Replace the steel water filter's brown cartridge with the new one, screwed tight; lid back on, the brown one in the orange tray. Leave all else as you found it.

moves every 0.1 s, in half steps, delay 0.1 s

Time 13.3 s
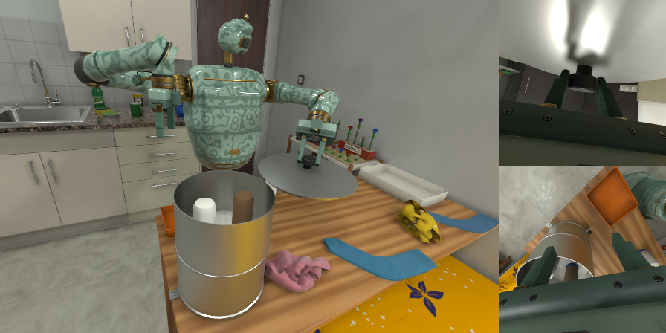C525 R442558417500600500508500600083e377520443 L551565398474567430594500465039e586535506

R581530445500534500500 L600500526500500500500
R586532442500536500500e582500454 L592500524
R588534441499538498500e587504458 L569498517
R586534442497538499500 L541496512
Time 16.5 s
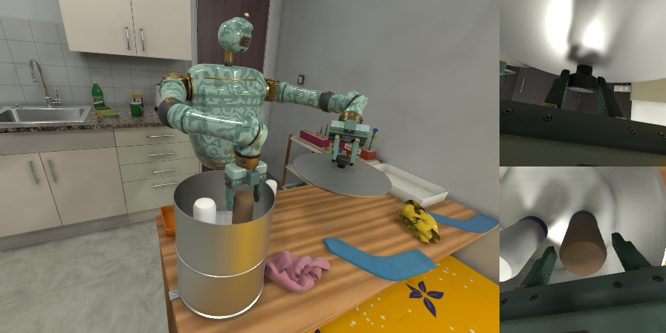C525 R502599390500600500584500554083e442546430 L573565404474567430594500465039e592537514

hold
hold
R499500503
R499500503500500500460
R500498500500500500460
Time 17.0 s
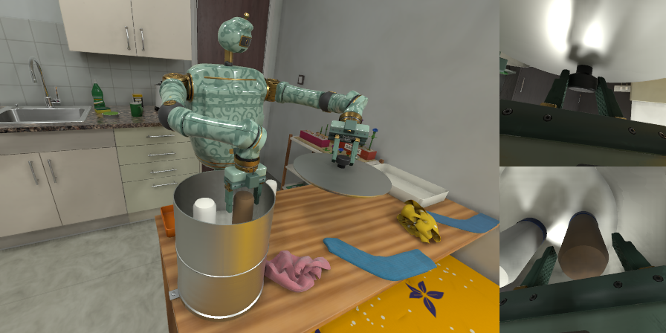C525 R502600390500600500584500554083e442547430 L573565404474567430594500465039e592537514

R500498500500496500460
R500496500500478500490
R500496500500452500490
R500496500500424500490
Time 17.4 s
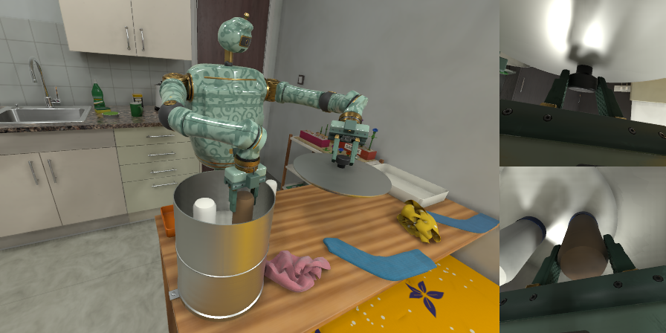C525 R502600390500600500578500563060e442546430 L573565404474567430594500465039e592537514

R500496500500404500500
R503496501500394500500
R501496502500394500500
R502496503500394500500
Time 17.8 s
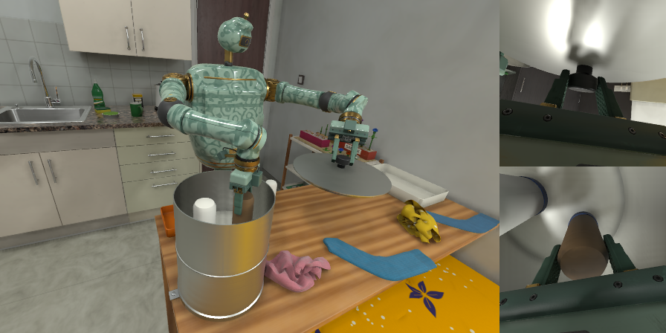C525 R502600389500600500526500597060e442544430 L572565404474567430594500465039e592537514

R502496503503394501500
R502494503503394501500
R503494505503394501500
R502494506503394501500
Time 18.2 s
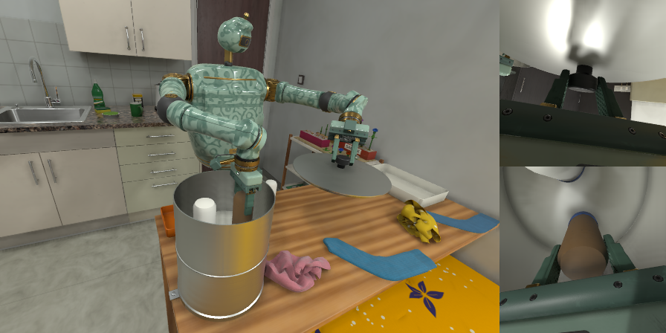C525 R502600389500600499439501580060e442541429 L573565404474567430594500465039e592537514

R502494506503396501500
R500494507501394502500
R500494507501394502500
R500494507501394502500 L498496504
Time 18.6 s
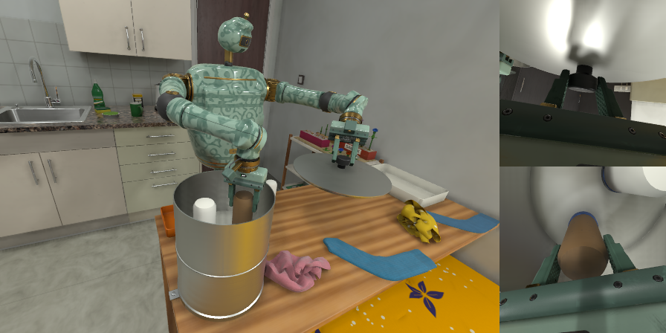C525 R502600389501600499401501511060e442538429 L573565403474567431594500465039e592537514

R498494508501394502500
R498492508501394502500
R497492507501396502500
R495492508501396502500
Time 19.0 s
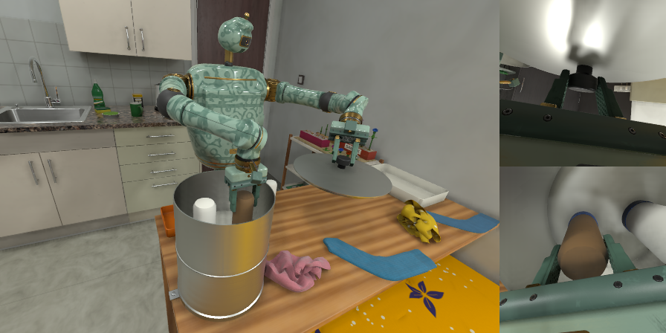C525 R503600389501600500417501444060e442537429 L573566403474567431594500465039e592537514

R494492506501396502500
R494492506501394502500
R493492504499394503500
R493492504499396503500
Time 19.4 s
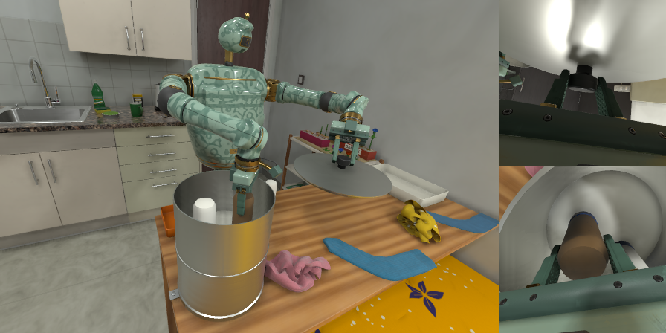C525 R503600389501600500494500400060e442535429 L573566404474567430594500465039e592537514

R495492503499396503500e501498502
R494490502499394503500
R494490502499394503500
R494490502499394503500
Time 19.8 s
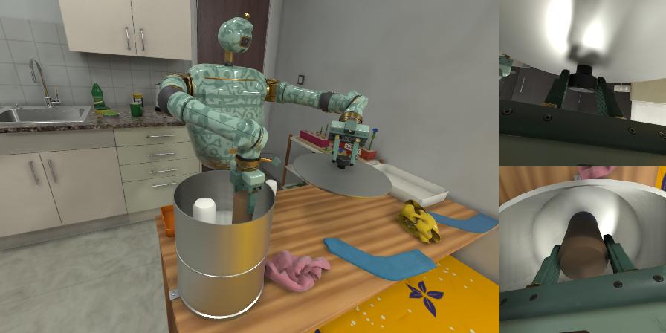C525 R503600390501600500560500420060e442535429 L573566404474567430594500465039e592537514

R494490499499394503500
R494490499498396501500
R496490498498400501500
R497490499500418500500
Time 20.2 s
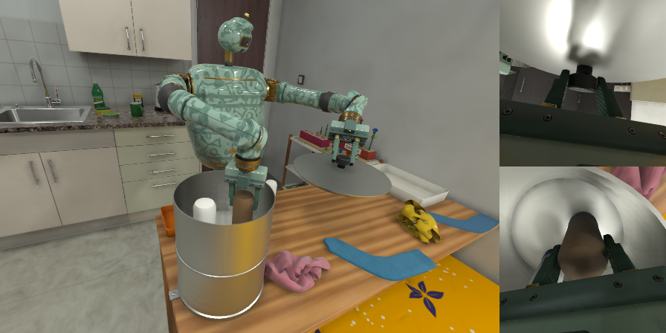C525 R503600390500600500600500498060e443533429 L573565404474567430594500465039e592537514

R497490499500440500500
R499490498500468500500
hold
hold
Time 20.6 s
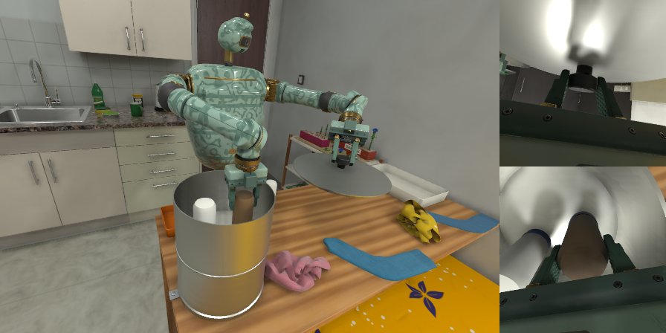C525 R502600390500600500594500535060e443532429 L573565404474567430594500465039e592537514

hold
R499490498500500500510
hold
hold
hold
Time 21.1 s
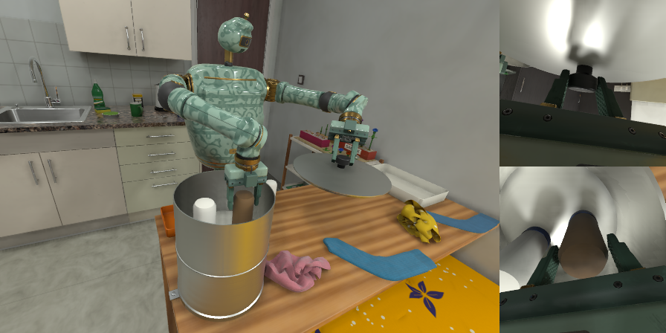C525 R502598389500600500593500536070e443532429 L573565404474567430594500465039e592537514

R499500503500514500500
R498500501498534501500
R498498501498560501500
R499498503500586500500
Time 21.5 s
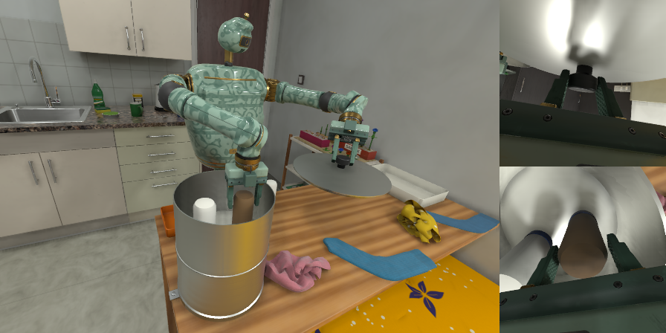C525 R502599389500600500598500518070e443532429 L573565404474567430594500465039e592537514

R498500501500600500500
R498500501500604500500
R499498503500606500500
R498498501498606501500
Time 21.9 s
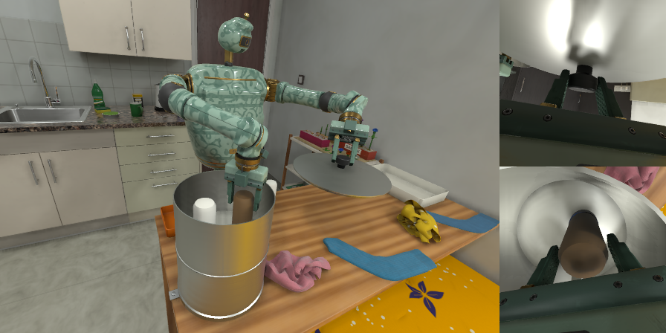C525 R502599389500600501584500445070e443533429 L573565404474567430594500465039e592537514

R498500501498606501500
R499500503497606499500
R498500501497604499500
R498500501500606500500
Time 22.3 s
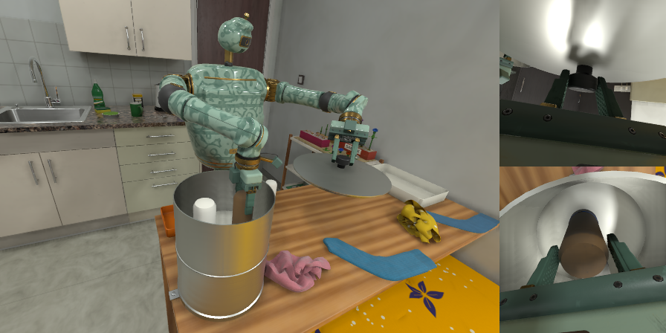C525 R502599389500600500527500404070e443534429 L573565404474567430594500465039e592537514

R501498502500606500500
R501498502498604501500e498512501
R499500503498606501500
R498500501499606498500
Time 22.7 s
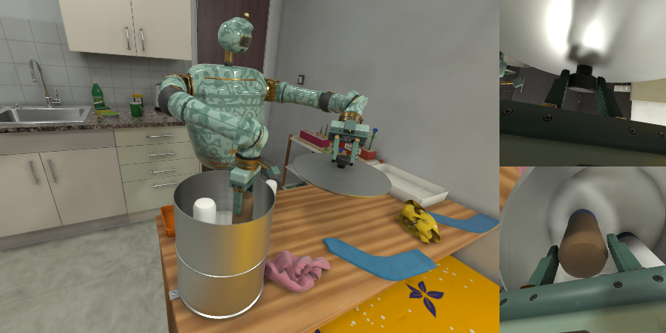C525 R502599389499600500441500419070e443536429 L573565404474567430594500465039e592537514

R498500501499604498500
R498500501500604500500
R499500503498606501500
R501498502498606501500
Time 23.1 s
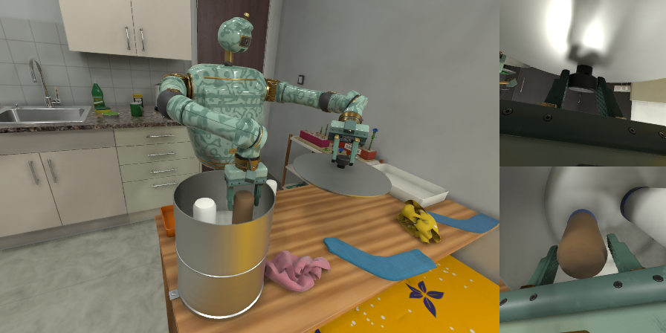C525 R502599389500600500401500487070e442538429 L573565404474567430594500465039e592537514

R498498501500606500500
R498500501500606500500
R498500501498604501500
R499500503498604501500
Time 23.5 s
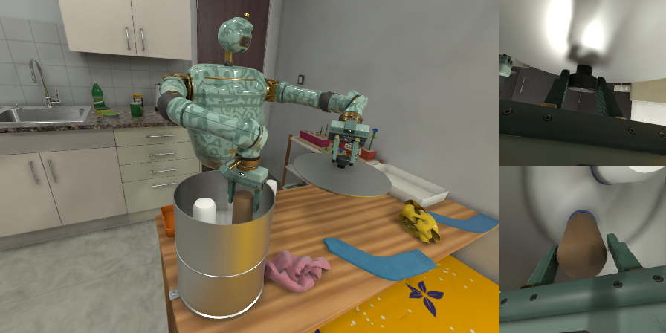C525 R502599389500600500417500555070e442539429 L573565404474567430594500465039e592537514

R499500503500606500500
R498498501500606500500
R498498501500606500500
R499500503498604501500e499518503
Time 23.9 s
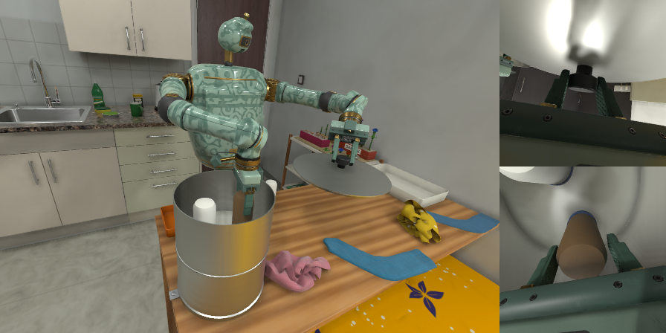C525 R502599389500600500482500598070e442541429 L573565404474567430594500465039e592537514

R501500502498604501500
R501500502500604500500
R498498501499594498500
R498500501498572501500
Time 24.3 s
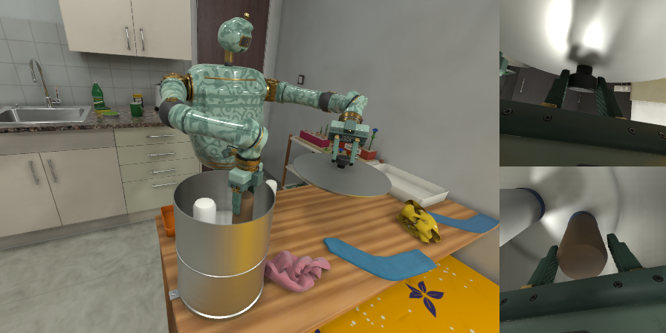C525 R503599389500600500566500575070e442545430 L573565404474567430594500465039e592537514

R498500501500544500500
R499498503500518500500
R498498501500504500500
hold
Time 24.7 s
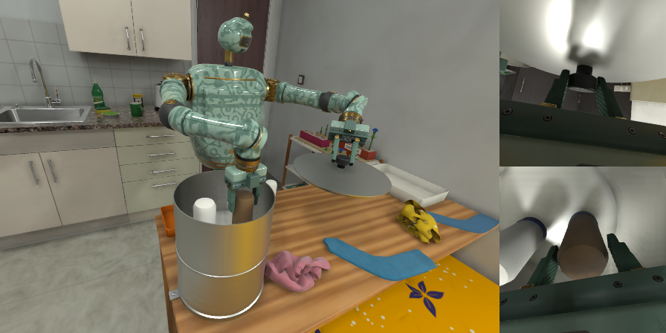C525 R502599389500600500584500554070e442546430 L573565404474567430594500465039e592537514

hold
R499498503500500500460
R501498502500500500460
R500498500500500500460
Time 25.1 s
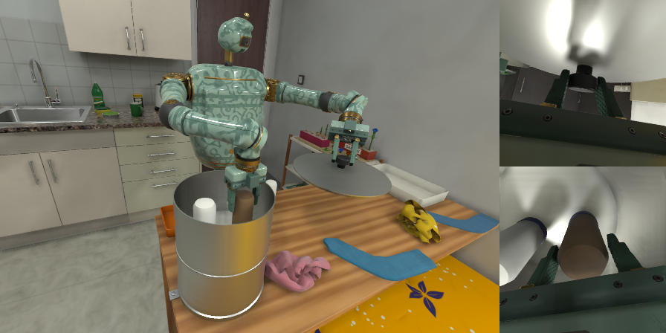C525 R502599389500600500584500554068e442546430 L573565404474567430594500465039e592537514

R500498500500500500490
R500498500500488500490
R500498500500466500490
R501498502500438500500
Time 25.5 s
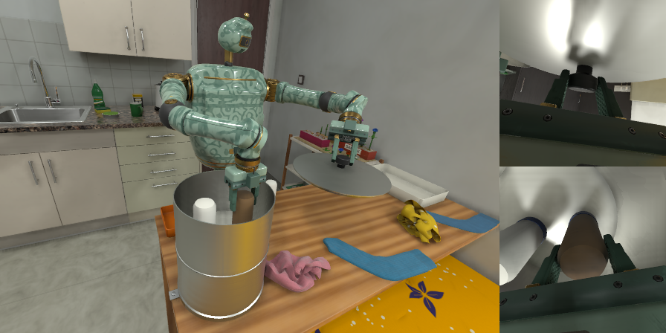C525 R502599389500600500583500556061e443546430 L572565404474567430594500465039e592537514

R501498502500414500500
R501498502500400500500
R501498502502394499500
R501498502502392499500
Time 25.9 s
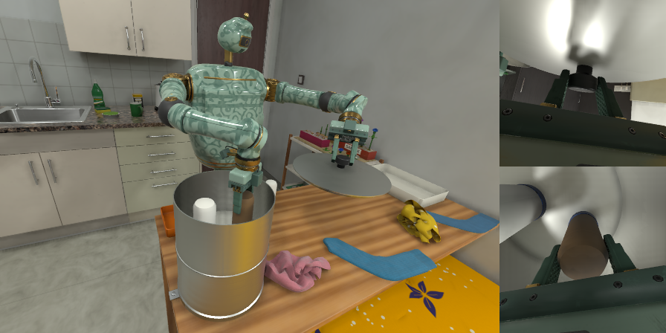C525 R502599389500600500527500596061e442543429 L572565404474567430594500465039e592537514

R499498503502394499500
R501496504502394499500
R501496504503394501500
R501496504503394501500
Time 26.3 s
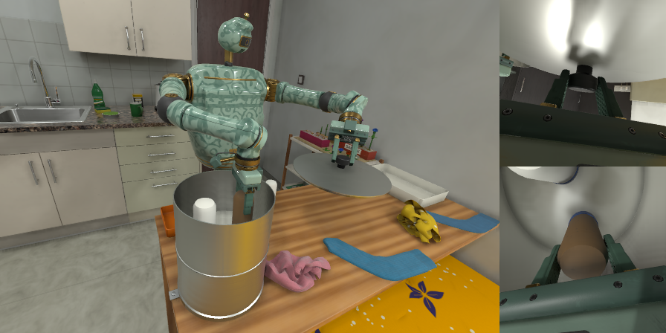C525 R502599389500600499448501585061e442540429 L573565404474567430594500465039e592537514

R501496504503396501500
R499496506503394501500
R499496506504394502500
R499496506504396502500
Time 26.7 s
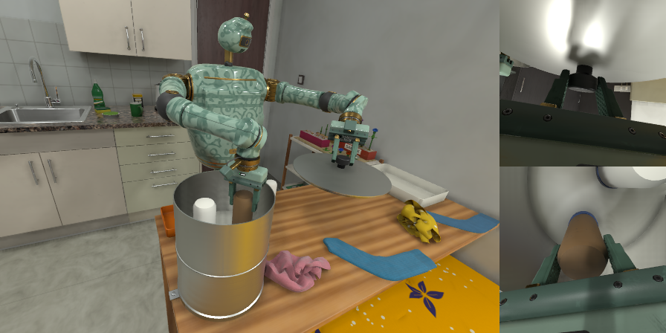C525 R502599389501600499405501531061e441539429 L573565404474567430594500465039e592537514

R499496506502394503500
R497494507502394503500
R497494507502394503500
R496494505502396503500
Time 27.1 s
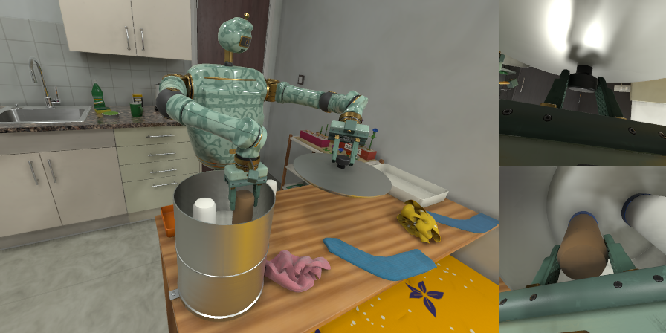C525 R503599389501600499412501452061e442536429 L573565403474567430594500465039e592537514

R496494505501396504500
R496494505501396504500
R496494505501394504500
R495494503499394503500
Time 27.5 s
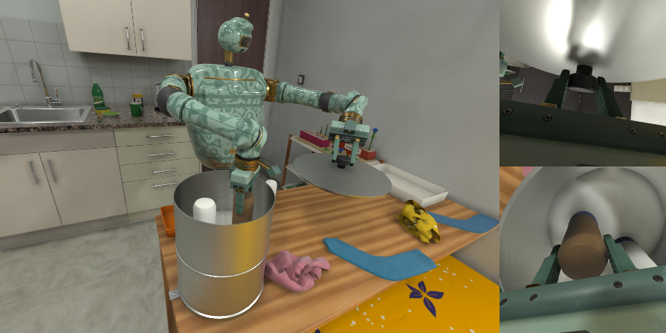C525 R503599389502600500484500401061e442534429 L573565404474567430594500465039e592537514

R495494503499396503500
R495492503499396503500
R497492502499394503500
R497492502499394503500e504500502
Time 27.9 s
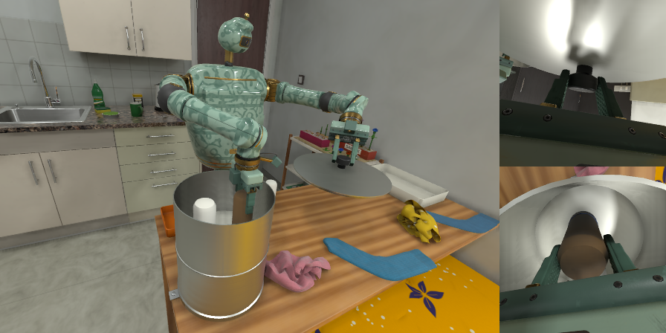C525 R503599389501600501560500420061e443533429 L573565404474567430594500465039e592537514

R496492501498396501500e500498500
R496492501498394501500
R497492499498394501500
R497492499498408501500
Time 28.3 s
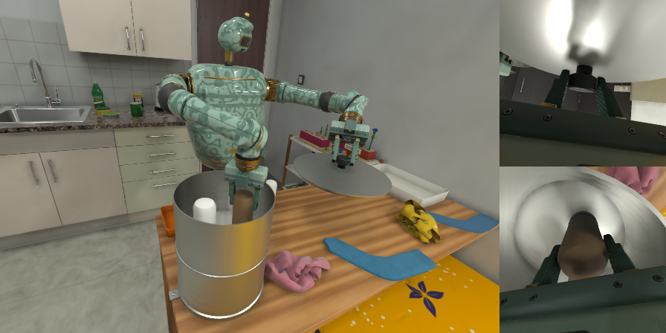C525 R503599390500600501599500489061e443532429 L573565404474567430594500465039e592537514

R498492501498430501500
R498492501498454501500
R498492501500480500500
hold
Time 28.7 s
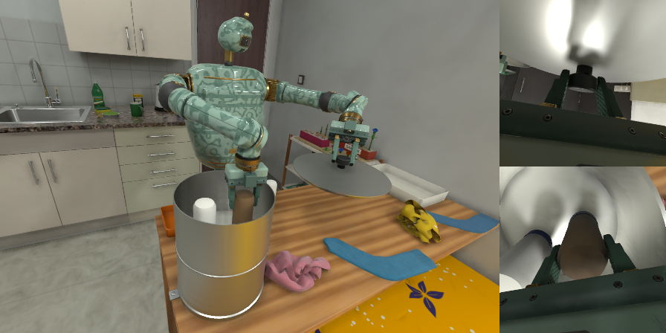C525 R502599390500600501594500533061e443532429 L573565404474567431594500465039e592537514

hold
R498492501500500500510
hold
R499498503500504500500
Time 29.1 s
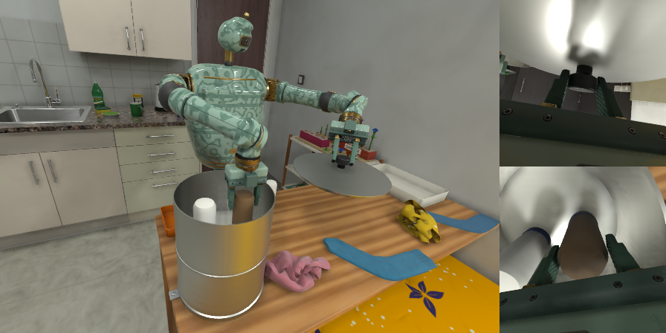C525 R502598389500600500593500536071e443531429 L573565404474567430594500465039e592537514

R499500503500522500500
R498500501500542500500
R498500501498568501500
R499502503498586501500
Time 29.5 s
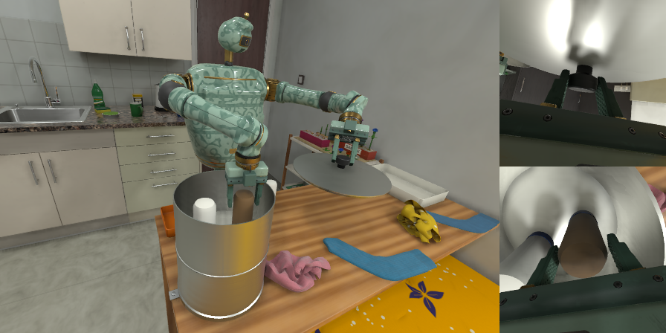C525 R502598389500600500598500520071e443531429 L573565404474567430594500465039e592537514

R499500503500594500500
R498500501500596500500
R498500501500596500500
R499500503498596501500
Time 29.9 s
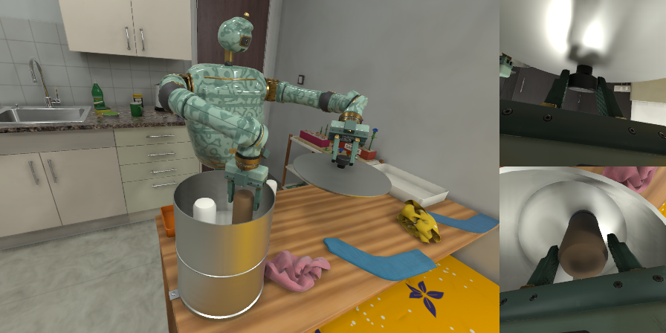C525 R502598389500600500583501444071e443533429 L573565404474567430594500465039e592537514

R498500501498596501500
R499500503499596498500
R498500501499596498500
R498500501498596501500
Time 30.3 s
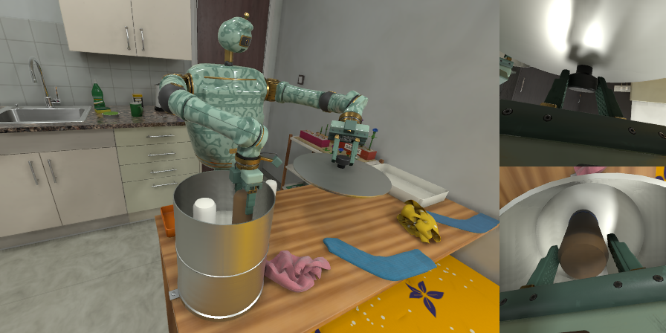C525 R502599389500600500532500405071e443534429 L573565404474567430594500465039e592537514

R499500503498596501500
R501500502500596500500
R500500500500596500500e498512501
R498500501498592501500
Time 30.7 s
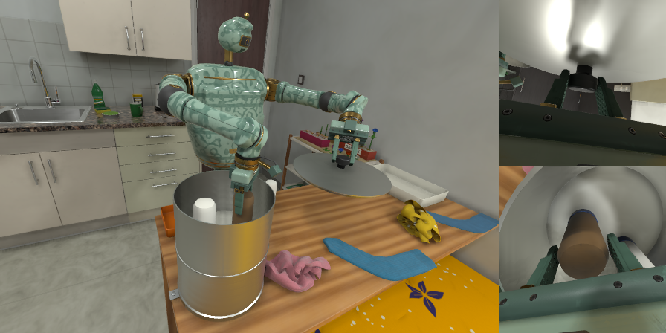C525 R502599389500600501452500412071e443536429 L573565404474567430594500465039e592537514

R499500503498574501500
R499498503499554498500
R499498503500528500500
R498498501500508500500
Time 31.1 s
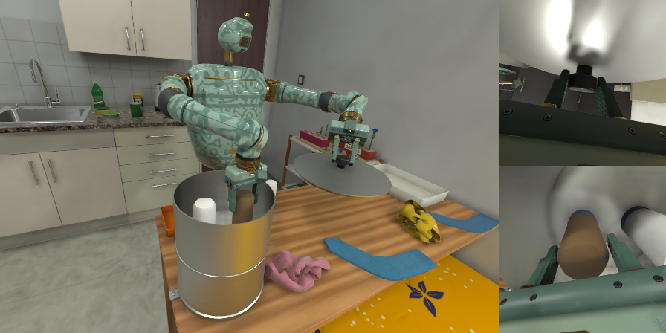C525 R502599390500600500417500445071e442537429 L573565404474567430594500465039e592537514

hold
hold
R498498501500500500460
R498498501500500500460
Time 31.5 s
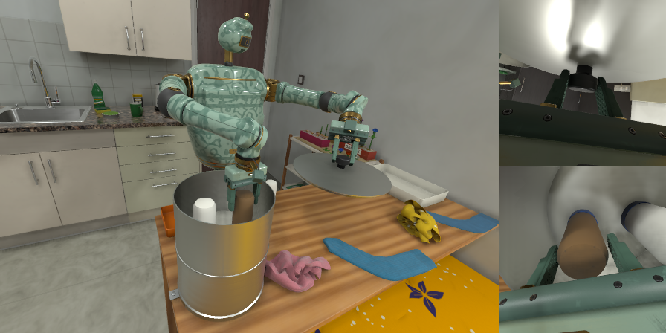C525 R502599389500600500415500448071e442537429 L573565404474567430594500465039e592537514

R501498502500500500460
R500498500500500500490
R498498501500496500490
R498498501500480500490
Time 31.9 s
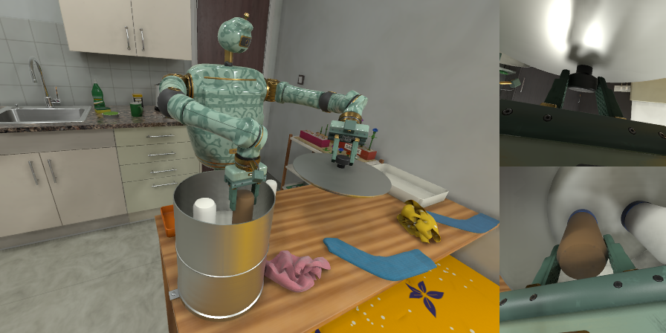C525 R502599389500600500415500448060e442537429 L572565404474567430594500465039e592537514

R498498501500458500500
R500498500500432500500
R501496502500412500500
R501496502500406500500
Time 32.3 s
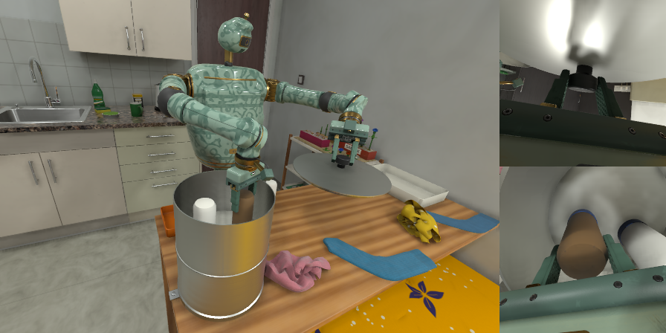C525 R502599389500600500442500419060e442536429 L572565404474567430594500465039e592537514

R501494502500404500500
R499494503500402500500
R499494503502402499500
R499494503502404499500
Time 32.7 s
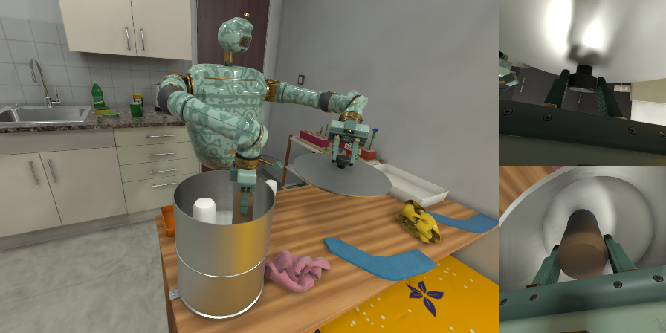C525 R502599389500600500513500401060e443534429 L573565404474567430594500465039e592537514

R501492504502404499500
R501492504500404500500
R501494504501404502500
R499494503503402501500
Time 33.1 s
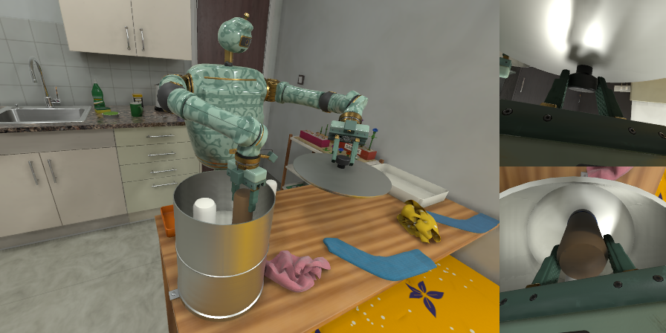C525 R502598389500600499576500435060e443532429 L573565404474567430594500465039e592537514

R499494503503406501500
R498494504502426499500
R498496504502446499500
R498496504502470499500
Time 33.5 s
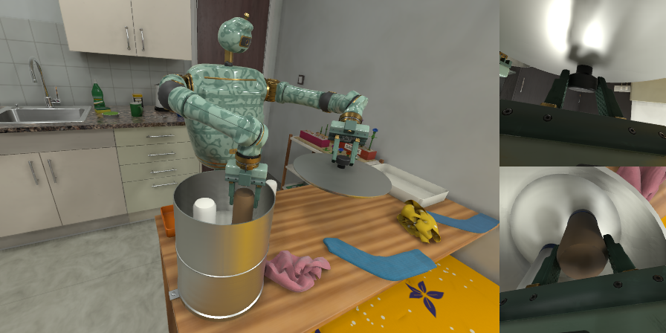C525 R503598389500600499600500493060e443531429 L573565404474567430594500465039e592537514

hold
hold
R498482504
R498462504501500502500
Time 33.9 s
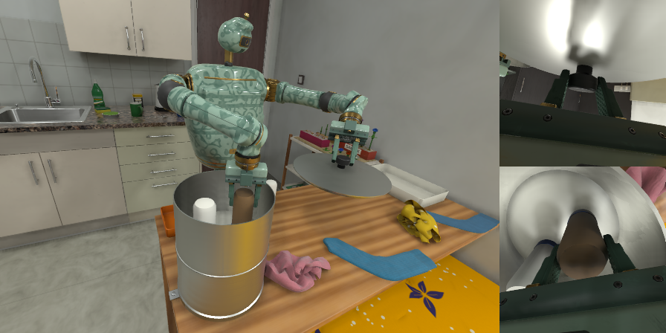C525 R502598389500600500600500501060e443531429 L573565404474567430594500465039e592537514

R499434503
R499410503
R498394501
R498390501
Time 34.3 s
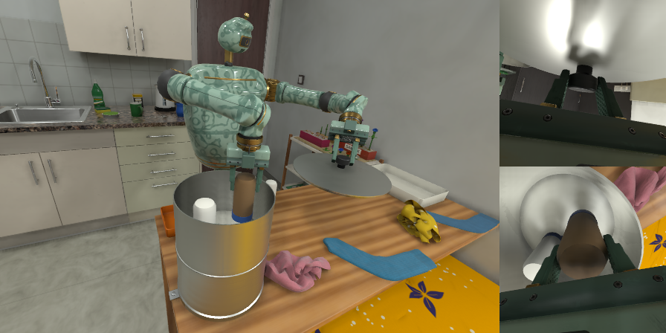C525 R502582390500600500600500501060e443524430 L573565404474567430594500465039e592537514

R494392506
R487396513
R466414532e450454504
R441438553e411462496
